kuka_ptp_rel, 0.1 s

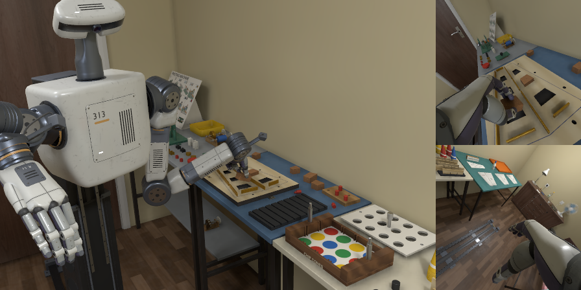R joints 35 80 -6 126 -103 89 -143, 445 -369 368, 0 0 -100, 100 0 0, 96, tips 15 -12 123, 21 106 124, 4 106 125, -13 107 122, -28 104 102. L joints -13 -4 53 128 -40 -105 92, 124 564 73, 4 33 -94, 89 -45 -11, 22, tips 16 -28 124, 23 -59 124, 6 -71 125, -10 -42 56, -22 -41 51. Torso joints 727. Base. Camera 1075 -665 751, -62 71 -34, 76 65 -5

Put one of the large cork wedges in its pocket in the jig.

R: PTP_REL {A1 -0.21, A2 0.12, A3 0.13, A4 -0.05, A5 0.07, A6 -0.15, A7 -0.05}
L: PTP_REL {A1 -1.35, A2 0.33, A3 -1.14, A4 -0.45, A5 0.87, A6 -0.13, A7 2.00}
L: GRIP(7.0)
